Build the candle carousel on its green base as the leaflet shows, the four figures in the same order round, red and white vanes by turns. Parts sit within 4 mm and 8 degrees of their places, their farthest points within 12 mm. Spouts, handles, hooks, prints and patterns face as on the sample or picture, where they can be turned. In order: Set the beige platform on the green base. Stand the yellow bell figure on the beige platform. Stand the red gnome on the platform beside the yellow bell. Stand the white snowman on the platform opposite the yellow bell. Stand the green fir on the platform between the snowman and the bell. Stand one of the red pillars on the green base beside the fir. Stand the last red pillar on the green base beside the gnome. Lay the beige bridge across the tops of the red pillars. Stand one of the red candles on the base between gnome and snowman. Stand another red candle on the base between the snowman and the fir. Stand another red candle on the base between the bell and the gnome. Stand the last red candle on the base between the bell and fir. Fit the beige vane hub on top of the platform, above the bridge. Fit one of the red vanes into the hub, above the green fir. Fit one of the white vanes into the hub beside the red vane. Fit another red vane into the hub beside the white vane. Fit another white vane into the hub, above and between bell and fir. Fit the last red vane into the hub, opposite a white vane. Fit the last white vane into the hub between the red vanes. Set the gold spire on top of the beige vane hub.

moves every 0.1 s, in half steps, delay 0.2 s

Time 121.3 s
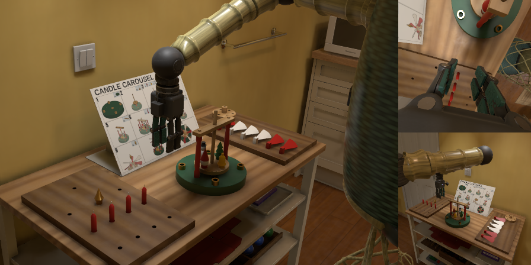C524 R480640541500600500577500436042e564535612

R479570476
R489546491
R500534498
R500516500
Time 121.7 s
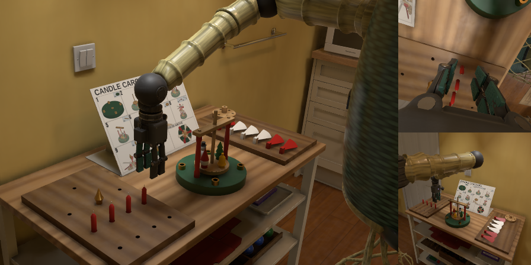C524 R471655532500600500577500436042e551544604

hold
hold
R502498502
R502502502502500500490e502506502
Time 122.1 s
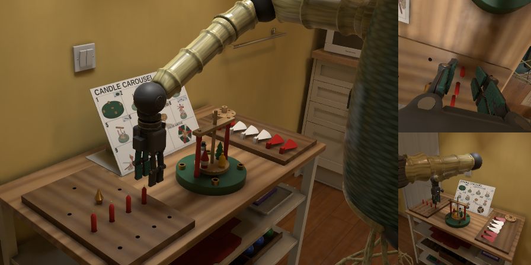C524 R471659532500600500577500436042e550546603

R500516500
R498532496500500500500
R498546496
R500552498
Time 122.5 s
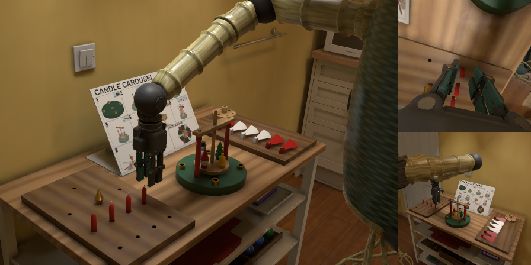C524 R471661532500600501577501436032e550548603

R500542498
R500526500
R502512500
hold
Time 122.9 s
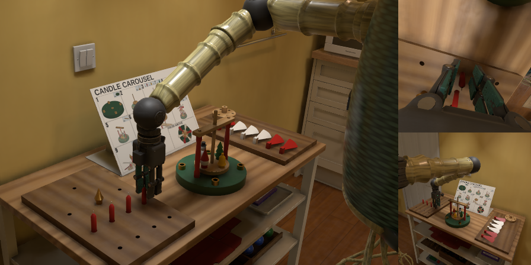C524 R471671532500600501577500436032e548553601

hold
hold
R500500500500500500468
hold
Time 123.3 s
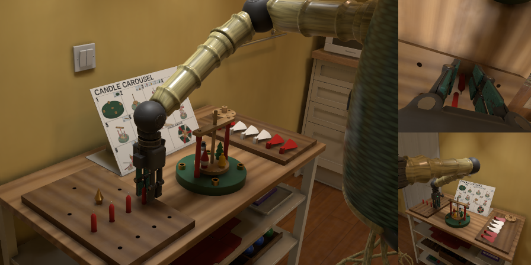C524 R471672532500600501577501436032e548554600

hold
hold
hold
hold
